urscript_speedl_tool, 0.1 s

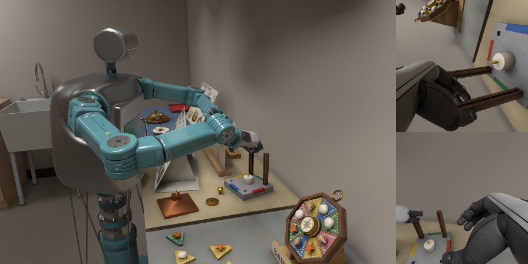R 136 396 986, -9 71 70, 99 1 12, 52, tips 16 13 124, 21 80 125, 4 80 125. L 205 497 1224, 64 72 28, -38 -3 93, 15, tips 16 -30 124, 21 -61 126, 3 -60 126. Base. Camera 648, -1 32 95, 100 4 0

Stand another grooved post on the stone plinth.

speedl(in_tool([0.000, 0.000, 0.000, 0.00, 0.00, 0.00]), a=5) # right
rq_move(116) # right
set_thumb([0.000, 0.000, 0.000]) # right
set_index([0.000, 0.000, 0.000]) # right
set_middle([0.000, 0.000, 0.000]) # right
speedl(in_tool([0.000, 0.000, 0.000, 0.00, 0.00, 0.00]), a=5) # left
rq_move(183) # left
set_thumb([0.000, 0.014, 0.000]) # left
set_index([0.000, 0.000, 0.000]) # left
set_middle([0.000, -0.027, 0.000]) # left
set_base([0.000, 0.000, 0.00])
